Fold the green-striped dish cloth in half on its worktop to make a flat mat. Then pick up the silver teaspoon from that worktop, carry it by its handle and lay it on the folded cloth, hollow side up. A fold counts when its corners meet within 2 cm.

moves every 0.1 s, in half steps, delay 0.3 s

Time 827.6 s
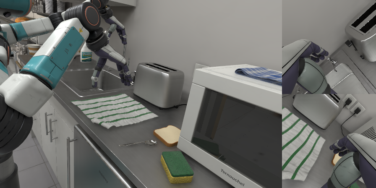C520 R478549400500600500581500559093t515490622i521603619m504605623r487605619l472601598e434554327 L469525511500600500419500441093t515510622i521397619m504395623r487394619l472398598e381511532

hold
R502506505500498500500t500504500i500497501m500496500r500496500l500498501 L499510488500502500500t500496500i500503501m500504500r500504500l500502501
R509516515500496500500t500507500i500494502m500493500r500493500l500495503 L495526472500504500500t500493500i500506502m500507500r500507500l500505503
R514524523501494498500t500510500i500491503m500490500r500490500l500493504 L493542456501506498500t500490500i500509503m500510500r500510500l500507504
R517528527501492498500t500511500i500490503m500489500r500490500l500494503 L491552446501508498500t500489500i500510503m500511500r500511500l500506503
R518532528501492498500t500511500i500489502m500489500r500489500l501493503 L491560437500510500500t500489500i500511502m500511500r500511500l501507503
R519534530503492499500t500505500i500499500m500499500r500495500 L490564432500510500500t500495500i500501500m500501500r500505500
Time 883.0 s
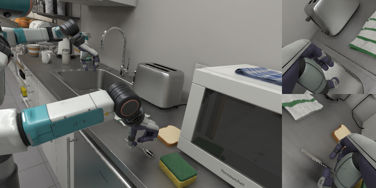C520 R509591375505600497564499577009t518528604i518568606m506536586r491531578l481533570e422558321 L438563492500600500406500467026t515473622i521432623m504432622r487432620l473430608e364530549

R502478496490490487500
R501486498494494493500
hold
hold
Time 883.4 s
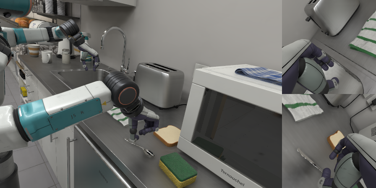C520 R510585375516598491557498582008t518528604i518567606m506536586r491531578l481533570e422559321 L438563492500600500406500467026t515473622i521432623m504432622r487432620l473430608e364530549

R500500500
hold
Rt500497503i500504505m499502504
Rt501488511i499515512m498512519
Rt500475516i502527513m498540534
Rt498469514i505527509m499560531
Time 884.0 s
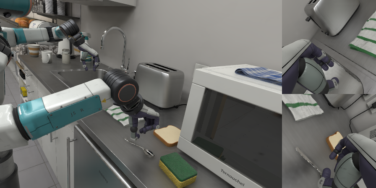C520 R510584374517598491556498583009t518528605i518568607m506536587r491531578l481533570e422558321 L438563492500600500406500467026t515473622i521432623m504432622r487432620l473430608e364530549

Rt498475507i505521502m499552517
Rt498485502i505510499m503534503
Rt499493500i503505499m502515499
hold
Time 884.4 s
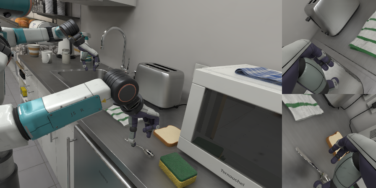C520 R510584374516598491556498583082t517497622i521599620m504590624r491531578l481533570e422558321 L438563492500600500406500467026t515473622i521432623m504432622r487432620l473430608e364530549

Rt499501500i500499500m501497500
Rt499506500i500496501m500492500
R500500500t499509500i500493502m500489500
Rt500511500i500491503m500489500
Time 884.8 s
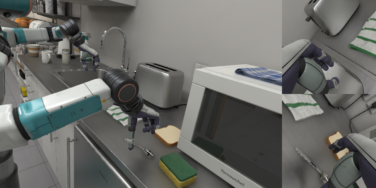C520 R510584374516598491556498583093t516491622i524603619m506604623r491531578l481533570e422558321 L438563492500600500406500467026t515473622i521432623m504432622r487432620l473430608e364530549

Rt500511500m500489500
Rt500511500i500493502m500489500
Rt500510500i500492501m500489500
Rt500508500i500490501m500489500
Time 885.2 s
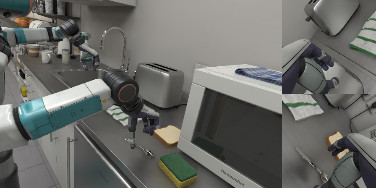C520 R510585375516598491556498583075t515502622i524594622m506590623r491531578l481533570e422558321 L438563492500600500406500467026t515473622i521432623m504432622r487432620l473430608e364530549

Rt500506500i500489500m500489500
Rt500505500i500489500m500489500
Rt500505500i500490500m500489500
Rt500506500i500490500m500495500
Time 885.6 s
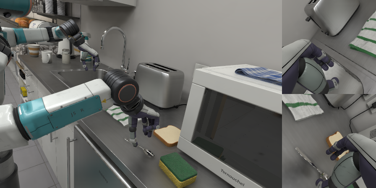C520 R510584374516598491556498583052t515513622i524583623m506577623r491531578l481533570e422558321 L438563492500600500406500467026t515473622i521432623m504432622r487432620l473430608e364530549

Rt500507500i500490500m500495500
Rt500508500i500494500m500497500
Rt500508500i500494500
hold
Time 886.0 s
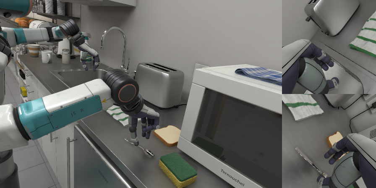C520 R510584375516598491556498583034t515520622i524570623m506567623r491531578l481533570e422558321 L438563492500600500406500467026t515473622i521432623m504432622r487432620l473430608e364530549

Rt500506500
Rt500504499i500497500m500498500l501500500
Rt501510497i499495499m500495498r500499497l501499498
R498500499t500502500i499500500m501500500r500500499l501500500
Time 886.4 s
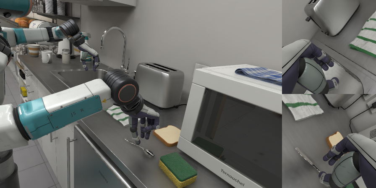C520 R510584375516598491556498583022t515528623i524564623m506565623r491531578l481533570e422558321 L438563492500600500406500467026t515473622i521432623m504432622r487432620l473430608e364530549

R498502499i500502500r500500501
Rt499497501m500503501r500500501
R500502500
R500502500l500500501
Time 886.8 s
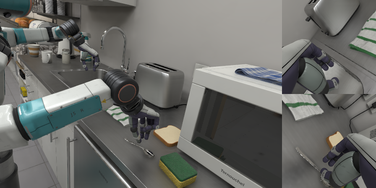C520 R510585374517598491556498583015t516532622i523563623m507563623r492531578l482532570e422559321 L438563492500600500406500467026t515473622i521432623m504432622r487432620l473430608e364530549

R500502500
R500502500
R498502499
R498502499
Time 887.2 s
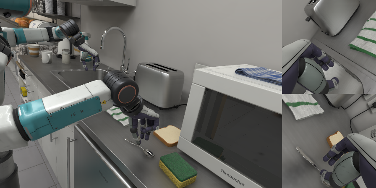C520 R510585374516598491556498583018t515531622i524564623m506564623r492531578l482532570e422559321 L438563492500600500406500467026t515473622i521432623m504432622r487432620l473430608e364530549

R500502500
R500504500
R500506500
R498510499
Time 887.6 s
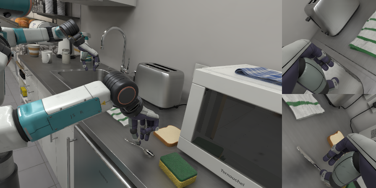C520 R510586374516598491556498583018t515531622i524564623m506564623r492531578l482532570e421559321 L438563492500600500406500467026t515473622i521432623m504432622r487432620l473430608e364530549

R498514499
R499518502500498500500
R499518502
R500516500
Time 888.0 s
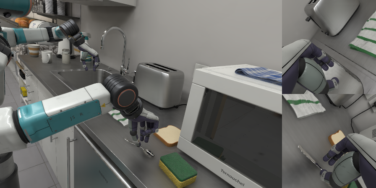C520 R510588374517598491556498583018t515531622i524564623m506564623r492531578l482532570e421560321 L438563492500600500406500467026t515473622i521432623m504432622r487432620l473430608e364530549

R499512497
R498506499
R500502500
R500500500
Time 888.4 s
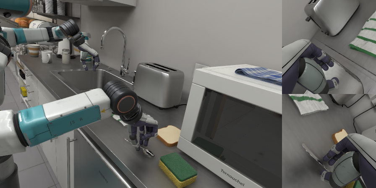C520 R510592374517598491555498583018t515531622i524564623m506564623r492531578l482532570e420561321 L438563492500600500406500467026t515473622i521432623m504432622r487432620l473430608e364530549

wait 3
R500502500t500501500i500499500m500498500
Rt500505500i500496500m500495500
hold
Ri500496499m500495500
Rt501504500i500496499m500495500
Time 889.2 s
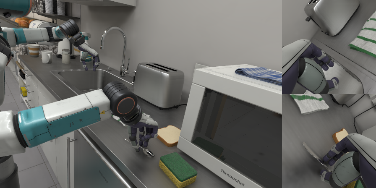C520 R510592374517598491555498583016t515532622i524563623m506562623r492531578l482532570e420561321 L438563492500600500406500467026t515473622i521432623m504432622r487432620l473430608e364530549

Rt501504500m500495500
Rt501505500i500501500m500495500
Rt501505500i500501501m500495500
Rt501506500
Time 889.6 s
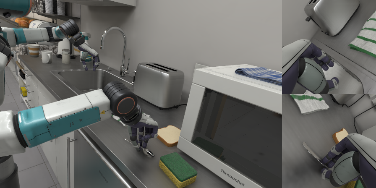C520 R510592374517598491555498583006t514536622i524558622m506556623r492531578l482532570e420560321 L438563492500600500406500467026t515473622i521432623m504432622r487432620l473430608e364530549

Rt500501499m500500499
Ri500498500m500500499
Ri500496499
Ri500495499
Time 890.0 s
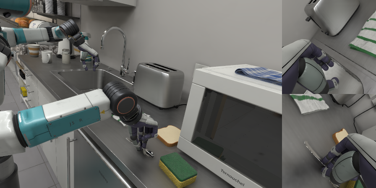C520 R510592374517598491555498583004t515537623i524559622m506554624r492531578l482532570e420560321 L438563492500600500406500467026t515473622i521432623m504432622r487432620l473430608e364530549

hold
Ri500501500
Rt501506498i499500500m500497499r500500497l501500499
Rr500499496l501499497
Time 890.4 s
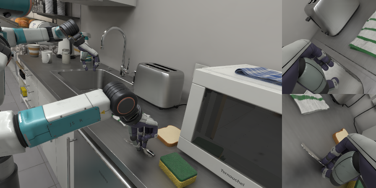C520 R510592375517598491555498583003t514537622i524556621m506554623r492531578l482532570e420560321 L438563492500600500406500467026t515473622i521432623m504432622r487432620l473430608e364530549

Ri499498500r500499496l501499496
Rt501505499r500499496
Rr500499496l501500497
Rr500499496
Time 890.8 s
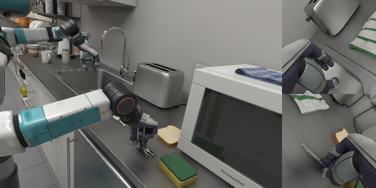C520 R510592374517598491555498583003t514537622i523557622m507554623r492530575l482531568e420561321 L438563492500600500406500467026t515473622i521432623m504432622r487432620l473430608e364530549

hold
hold
R498500499
hold
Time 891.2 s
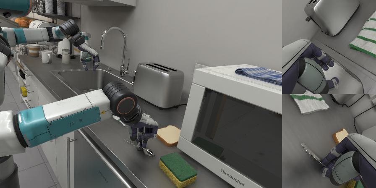C520 R510592374517598491555498583002t514538622i523556622m507554623r492529572l482531564e420561321 L438563492500600500406500467026t515473622i521432623m504432622r487432620l473430608e364530549

R500500500
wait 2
R500496500
R500492500
R500486500e499492497
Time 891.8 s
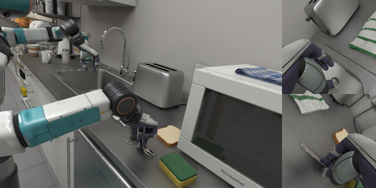C520 R510592374516598491555498583002t514538622i523556622m507554623r492529572l482531564e420561321 L438563492500600500406500467026t515473622i521432623m504432622r487432620l473430608e364530549

R498482499
R498480499
R500478500
R499478502
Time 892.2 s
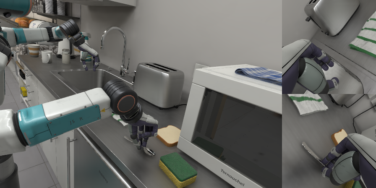C520 R510590374516598491555498583002t515538622i523556622m507554623r492529572l482531564e421559320 L438563492500600500406500467026t515473622i521432623m504432622r487432620l473430608e364529549

R499478502
R500486500
hold
hold
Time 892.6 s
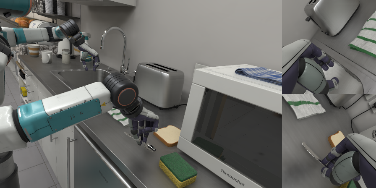C520 R510585375517598491555498583002t515538622i523556622m507554623r492529572l482531564e421559321 L438563492500600500406500467026t515473622i521432623m504432622r487432620l473430608e364530549

R494490519t499504498m499496498r500500498l501500500
R486480542498502499500
R481474559499504497500
R477474568
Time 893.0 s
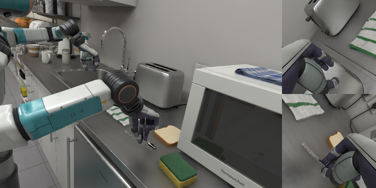C520 R510584376516598491555498583002t515538622i523556622m506554623r492529572l482531564e422558321 L438563492500600500406500467026t515473622i521432623m504432622r487432620l473430608e364530549

R475478576502502501500
R474486580502504501500
R472492584500504500500
R471496586500504500500
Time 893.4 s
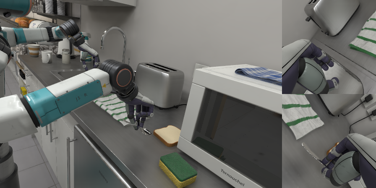C520 R505579390517598490557498582002t514537622i523556621m506553623r492529571l483531564e426554322 L438563492500600500406500467026t515473622i521432623m504432622r487432620l473430608e364530549

R473500586
R473502586502502501500
R471502586502504501500
R471504586
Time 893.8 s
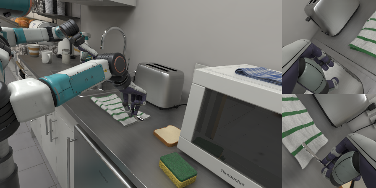C520 R499579409517598489560499580002t514537622i523556621m506553623r492529571l483531564e434543326 L438563492500600500406500467026t515473622i521432623m504432622r487432620l473430608e364530549

R471506586501504498500e548428554
R473510582e547438562
R475520576502502501500e544448565
R477526568502504501500e540460563
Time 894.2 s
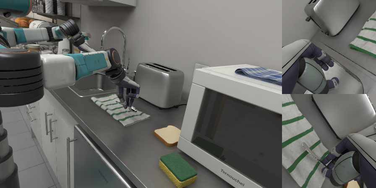C520 R493580428516598489562499579002t514537622i523556621m506553623r492529571l483531564e444526335 L438563492500600500406500467026t515473622i521432623m504432622r487432620l473430608e364530549

R481528553
R488528536
R494526519
R496522509
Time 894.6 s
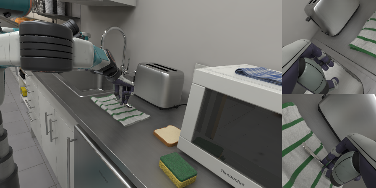C520 R488585443516598489564499577002t514537622i523556621m506553623r492529571l483531564e453517349 L438563493500600500406500467026t515473622i521432623m504432622r487432620l473430608e364529549

R498516504
R500512500
hold
Rt500503499i500499500m500498499
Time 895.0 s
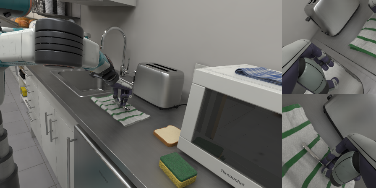C520 R487590446516598489564498577002t514537622i523556621m506553623r492529571l483531564e456517353 L438563492500600500406500467026t515473622i521432623m504432622r487432620l473430608e364530549

Rt500501500m500499500r500500499
Rt500499500i500501500m500501500r500501500l501500500
Rr499500500l499500500
Rt500499500m500501500r500499500l499500500
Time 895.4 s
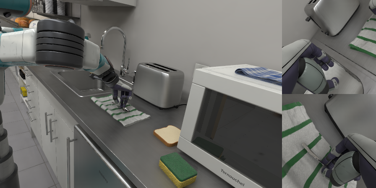C520 R487591445516598489564498577003t514537622i523556621m506553623r492529571l483531564e456517354 L438563492500600500406500467026t515473622i521432623m504432622r487432620l473430608e364530549

Rt500499500i500502501m500501500r500499500l500500501
Rt500497500i500504501m500504500
Rt501494500i500507501m500510500r500501503l501501502
Rr499502504l500501502
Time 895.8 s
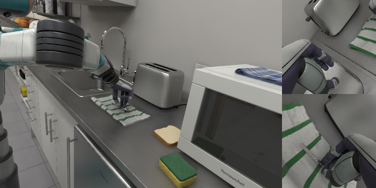C520 R487591445516598489564498577005t514536622i523557622m506555623r492529571l482531564e456517353 L438563492500600500406500467026t515473622i521432623m504432622r487432620l473430608e364530549

Rt501497500i501504500r499502504l500502504
Rr500501503l500501502
Rr500501502l500501502
Rr500500502l500500502
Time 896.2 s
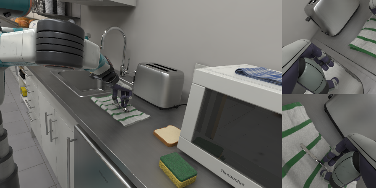C520 R487591445516598489564498577019t515530622i523564623m506564623r491531575l482532566e456517353 L438563492500600500406500467026t515473622i521432623m504432622r487432620l473430608e364530549

Rl500500503
hold
hold
R498486499
R498470499t500499500i500501500m500501500
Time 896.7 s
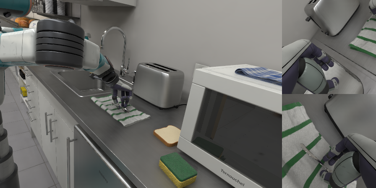C520 R487591445516598489564498577019t515530622i524564623m506565623r491531578l482532570e456517353 L438563492500600500406500467026t515473622i521432623m504432622r487432620l473430608e364530549

R496452494500502500500t500497500i500503500m500503500
R495442487t500499500i500501500m500501500
R496436470503504503500t500496500i500504500m500504500
R496434450505506504500t500499500i500501500m500501500
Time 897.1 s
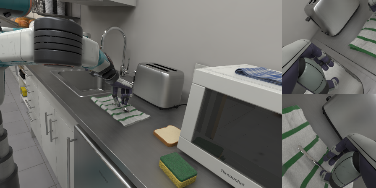C520 R487585445516598489564498577021t515529622i524565623m506566623r491531578l482532570e454516352 L438563492500600500406500467026t515473622i521432623m504432622r487432620l473430608e364530549

R496438430506508507500t500496500i500504500m500504500
R497444418505510509500t501500500i500501500m500501500
R498446410507512510500t501496500i500504500m500504500
R497448407507512510500t500499500i500501500m500501500
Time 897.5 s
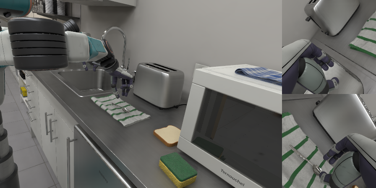C520 R486571435513599492567498574027t514527622i524568623m506568623r491531578l482532570e447520340 L438563492500600500406500467026t515473622i521432623m504432622r487432620l473430608e364530549

R497452407507512510500t500496500i500504500m500504500
R497454411507512510500t500499500i500501500m500501500
R499460423505510509500t500496500i500504500m500504500e471548481
R499468438501508507500t500494500i500506500m500506500e482528490
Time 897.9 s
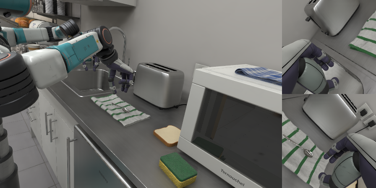C520 R485560416505600497573498568032t515524622i524571623m506571623r491531578l482532570e436539327 L438563492500600500406500467026t515473622i521432623m504432622r487432620l473430608e364530549

R498482464500506504500t500490500i500509500m500509500e494514499
Rt500489500i500510500m500510500e498502499
R501500498
Rt500496500
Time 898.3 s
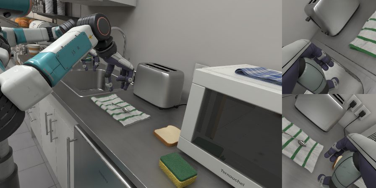C520 R485553403501600500577499564045t515518622i524578623m506578623r491531578l482532570e432547325 L438563492500600500406500467026t515473622i521432623m504432622r487432620l473430608e364529549

hold
hold
hold
hold
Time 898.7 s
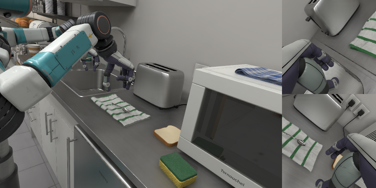C520 R485553403500600500577500563059t515510622i524585623m506585623r491531578l482532570e432547324 L438563492500600500406500467026t515473622i521432623m504432622r487432620l473430608e364530549

hold
hold
hold
hold
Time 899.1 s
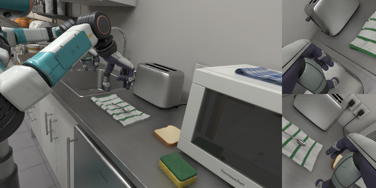C520 R485553403500600500577500563060t515510622i524585623m506585623r491531578l482532570e432547324 L438563492500600500406500467026t515473622i521432623m504432622r487432620l473430608e364530549

hold
hold
hold
hold
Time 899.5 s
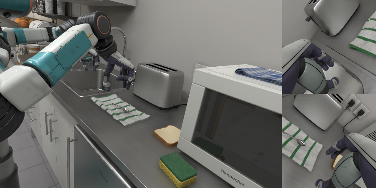C520 R485554403500600500577500563060t515510622i524585623m506585623r491531578l482532570e432547324 L438563492500600500406500467026t515473622i521432623m504432622r487432620l473430608e364530549

done
